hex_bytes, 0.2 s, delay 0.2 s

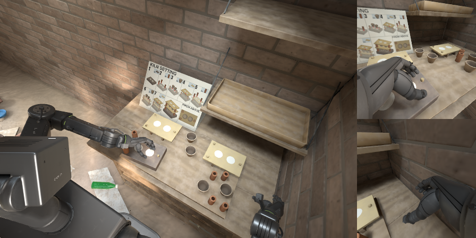R 380 731 213, -1 77 64, 100 0 2, 70, tips 13 -2 104, 18 81 106, 3 81 105, -10 81 102, -23 79 90. L -104 789 436, 54 74 -39, -58 0 -81, 44, tips 12 -11 104, 18 -67 105, 3 -68 105, -11 -68 103, -23 -69 92. Base. Camera 897, 4 77 64, 100 -5 0

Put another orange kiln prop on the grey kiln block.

7FD8048018008008002258008008008008008008008008008008008008008008009AC72B98C8268207C1734800800800800800800800800800800800800800800800800800800
